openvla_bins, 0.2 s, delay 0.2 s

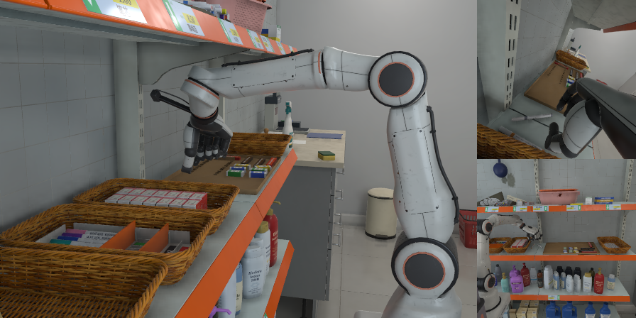R -123 28 1270, -22 91 35, 24 -30 93, 19, tips 24 38 155, 24 95 157, 9 61 106, -14 57 94, -30 56 85. Base. Camera 357, 1 -98 -19

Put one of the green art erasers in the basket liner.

143 127 164 127 130 125 34 128 128 128 128 128 128 128 128 128 128 128 128 128 128 128 128 128 128
